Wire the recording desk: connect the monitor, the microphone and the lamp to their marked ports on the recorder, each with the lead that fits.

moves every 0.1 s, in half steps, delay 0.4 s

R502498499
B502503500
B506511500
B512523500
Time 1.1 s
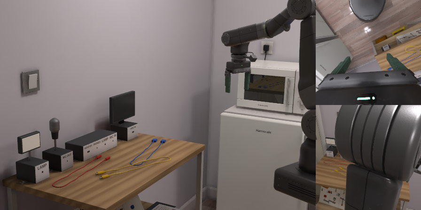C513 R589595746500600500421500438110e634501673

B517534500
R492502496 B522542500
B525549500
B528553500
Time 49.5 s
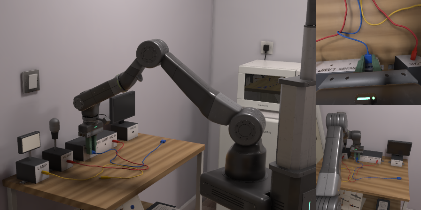C513 R431657709500600500451500413020e496545669

hold
hold
hold
R503498501
hold
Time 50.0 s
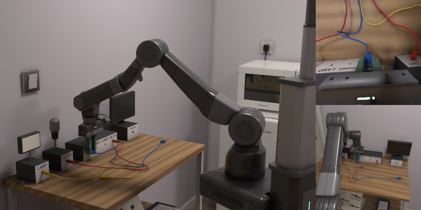C513 R431657709500600500451500413033e496545669

R502496499
R504490499
R508482493
R512474487500496500500
R520470467500490500500
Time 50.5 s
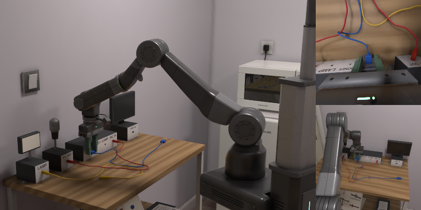C513 R431657709500600500451500413034e496545669

R527472446500484500493
R534478422500476500500
R538486404500468500500
R541492394500464500500
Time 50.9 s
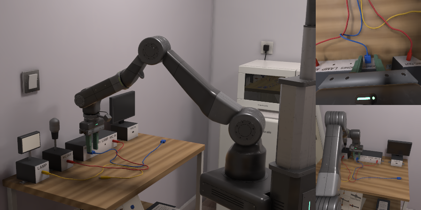C513 R433652705500600500454500411034e499540666

R542494392500464500500
R543494394500464500500
R542496398500466500500
R535496413498472501500
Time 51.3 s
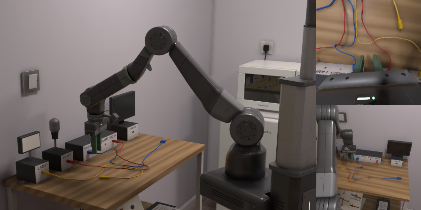C513 R441649685500600500475500403027e505530655

R527496433497478499500
R518496460499486498500
R510498480500494500500
hold
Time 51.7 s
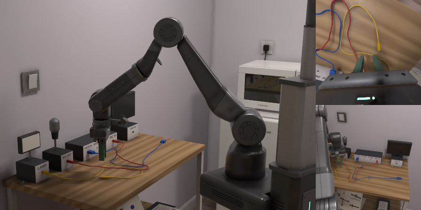C513 R449648663500600500500500400027e511523643

hold
hold
hold
R502510499
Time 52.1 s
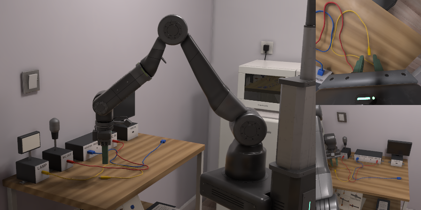C513 R451648657500600500507500400027e513522640

R502522499
R499542498500502500500
R499558496500504500500
R499558498
R502546499500502500500
R502528499
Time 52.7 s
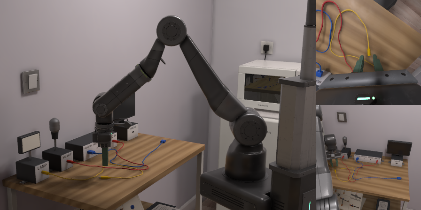C513 R451652657500600500506500400027e510525640

R502512499
R502502499
hold
hold
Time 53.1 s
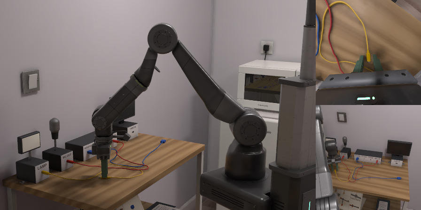C513 R451663657501600500504500400027e503531640

R502498499500500500474
hold
hold
hold
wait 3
